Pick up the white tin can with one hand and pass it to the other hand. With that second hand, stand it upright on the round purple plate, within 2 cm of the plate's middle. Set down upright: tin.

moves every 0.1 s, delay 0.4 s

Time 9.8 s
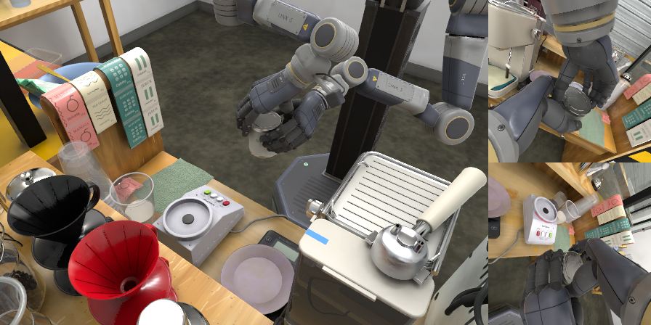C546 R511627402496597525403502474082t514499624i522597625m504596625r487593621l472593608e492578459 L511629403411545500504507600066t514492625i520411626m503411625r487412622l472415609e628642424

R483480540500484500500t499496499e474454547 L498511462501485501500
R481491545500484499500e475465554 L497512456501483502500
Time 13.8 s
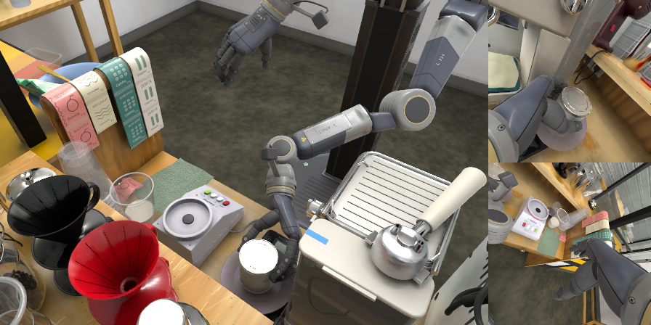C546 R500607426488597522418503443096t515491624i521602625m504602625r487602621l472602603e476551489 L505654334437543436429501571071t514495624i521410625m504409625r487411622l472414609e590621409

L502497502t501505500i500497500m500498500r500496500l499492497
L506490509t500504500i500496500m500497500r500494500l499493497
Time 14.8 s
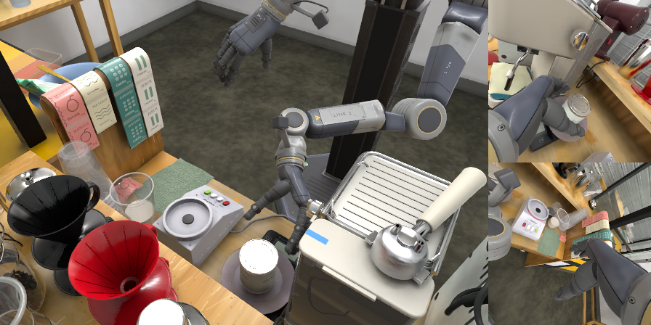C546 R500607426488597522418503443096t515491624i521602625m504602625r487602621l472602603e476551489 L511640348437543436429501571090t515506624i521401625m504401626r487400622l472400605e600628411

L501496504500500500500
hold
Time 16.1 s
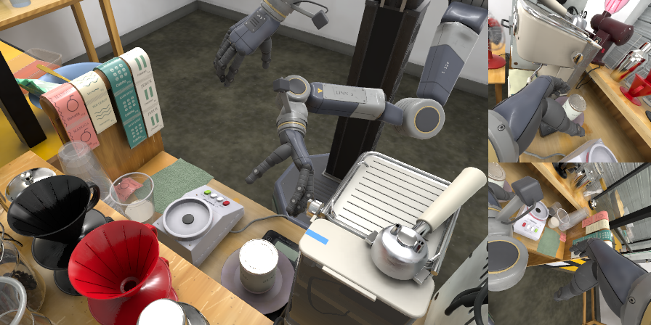C546 R500607426488597522418503443096t515491624i521602625m504602625r487602621l472602603e476551489 L511632358437544436429501571090t515506624i521401625m504401626r487400622l472400605e599628412

done
